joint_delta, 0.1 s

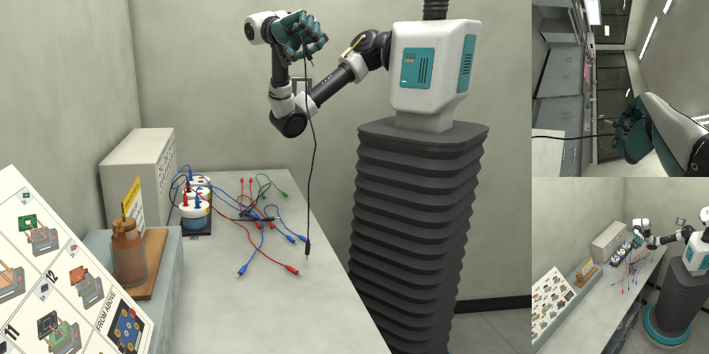R joints 41 26 124 97 -79 -63, 467 -76 493, 62 63 -48, -44 78 45, 1, tips 18 34 107, 19 54 109, 7 45 62, -10 43 56, -22 42 51. Torso joints 452. Base. Camera 1158 448 512, -69 -65 -33, -69 73 0

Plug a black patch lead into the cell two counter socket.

R477534520491489463499t500509495i503487491m500500500r500500500l500500500 B500500500
